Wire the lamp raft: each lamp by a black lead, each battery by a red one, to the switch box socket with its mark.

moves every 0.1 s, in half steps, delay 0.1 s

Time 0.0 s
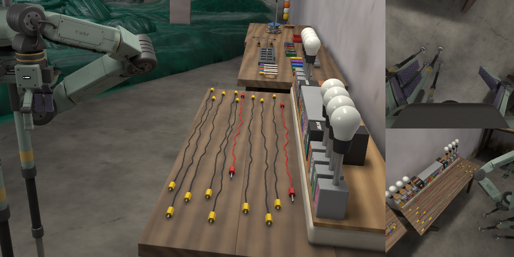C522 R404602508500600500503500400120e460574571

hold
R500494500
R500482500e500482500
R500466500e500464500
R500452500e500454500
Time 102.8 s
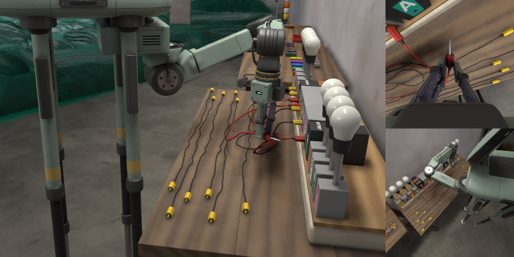C522 R551617533499600501447500415016e558564623

R533518506500464498500e509526507
R531520506500464500500e507524507
R531520504500466500500
R529518502500472500500
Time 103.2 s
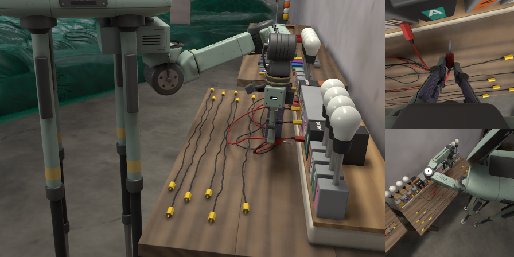C522 R558621534499600501472500404016e559568624

R524518501500480500500
R518514500500490500500
R510510501
R504504499
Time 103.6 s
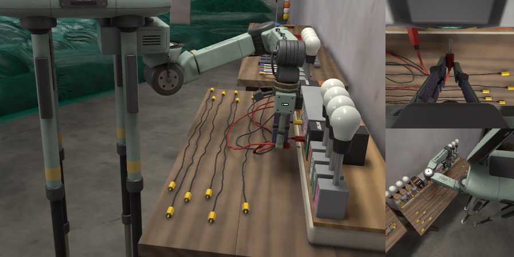C522 R562625535499600501484500401016e560570624

hold
hold
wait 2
R510500497500498498500
R518500496499498496500
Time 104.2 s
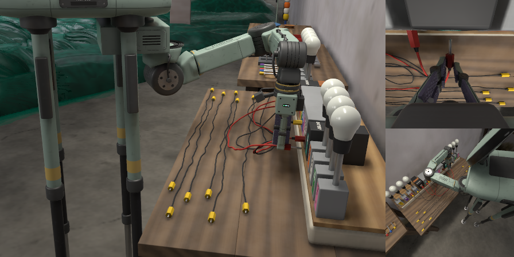C522 R563625534499600500484500401016e560570624

R522500495
R520500497
R522500497
R525500495
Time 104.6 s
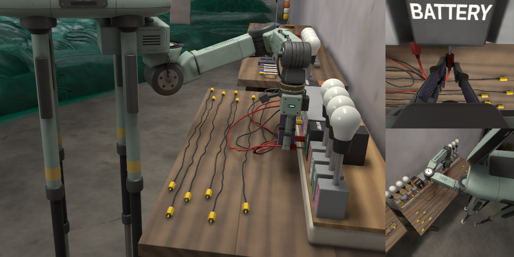C522 R567625534500600500485500401016e560570623

R527500494
R530500496
R530500496e499496496
R534500497
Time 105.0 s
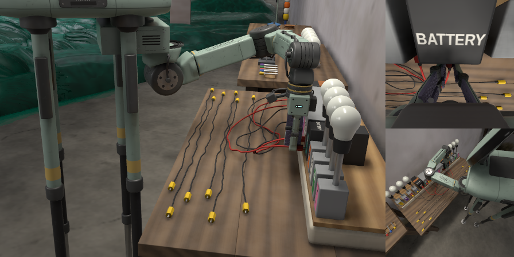C522 R572625533499600501485501401016e561571622

R524500499
hold
hold
R508500499
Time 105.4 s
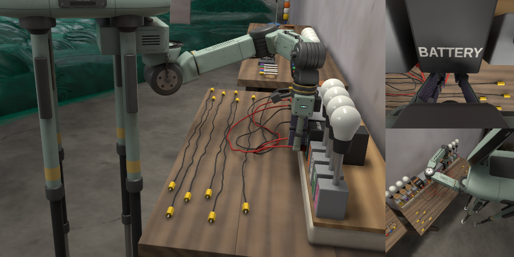C522 R573625533498600501485501401016e561571621

R498500500
hold
R498500502
hold
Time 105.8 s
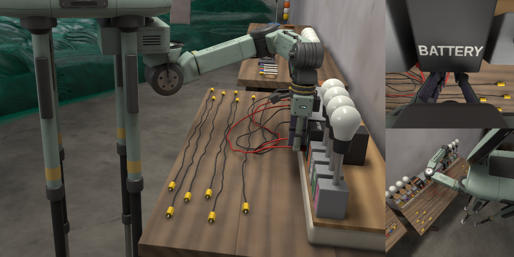C522 R573625533500600500485500401016e561571622

hold
R498500500500498500510
R498500500500498500507
hold
hold
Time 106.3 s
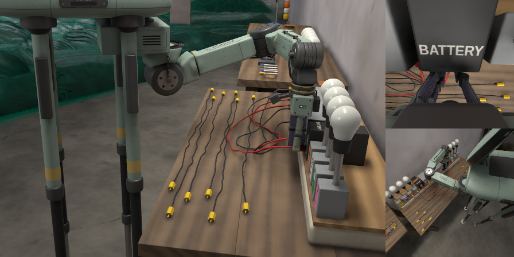C522 R573625533500600500486500401023e561571622

hold
hold
R500488500
R498474500500502500500
R492456499500504500500
